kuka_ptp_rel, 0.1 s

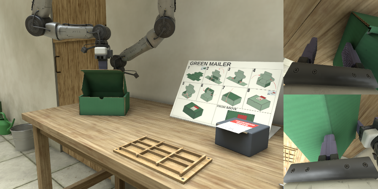R joints -12 31 -92 118 -13 -88 -6, -52 -76 225, 0 0 -100, -99 -14 0, 0. L joints -27 2 -87 62 -31 -62 20, -202 -47 85, 0 0 -100, 99 15 0, 60. Torso joints 712. Base. Camera 938 347 291, -96 -22 -18, -22 97 0

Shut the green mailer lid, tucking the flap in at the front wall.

R: PTP_REL {A1 0.79, A2 -0.28, A3 0.68, A4 -0.75, A5 1.12, A6 0.60, A7 -0.56}
L: GRIP(60.4)
